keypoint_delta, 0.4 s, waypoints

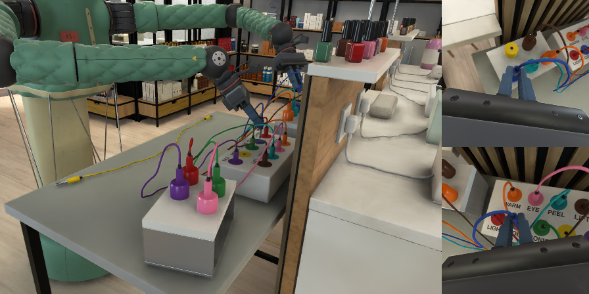R 119 294 892, 64 76 -5, -7 -1 -100, 12. L 281 240 1148, 29 77 -57, -90 0 -44, 12. Camera 425, 2 39 92, 100 -4 0

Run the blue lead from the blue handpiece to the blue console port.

R498502500499500488501500512 L498502500510500505490500495
